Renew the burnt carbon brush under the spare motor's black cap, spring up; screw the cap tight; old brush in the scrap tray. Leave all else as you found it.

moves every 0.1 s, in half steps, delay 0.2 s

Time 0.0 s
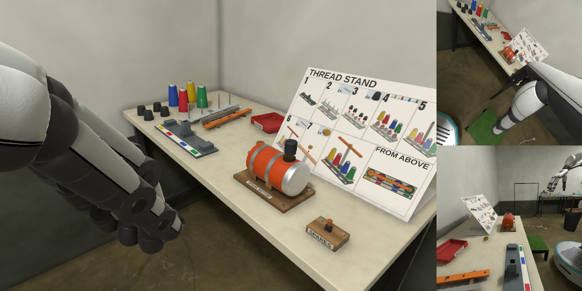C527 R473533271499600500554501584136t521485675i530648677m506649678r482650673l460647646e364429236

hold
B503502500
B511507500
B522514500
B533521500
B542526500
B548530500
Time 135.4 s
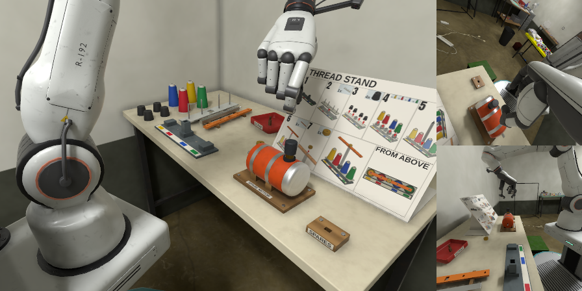C527 R546545387500600500460500409034t522528661i522605663m509561605r486557594l469555584e467471364

hold
hold
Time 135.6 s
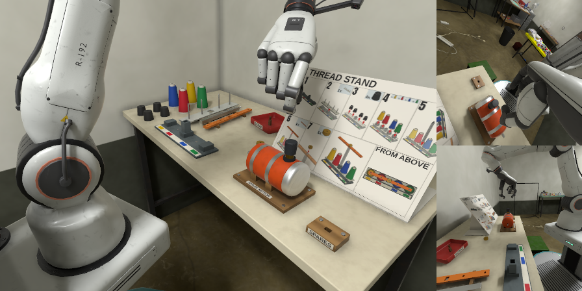C527 R546545387500600500460500409034t522528661i522605663m509561605r486557594l469555584e467471364

done
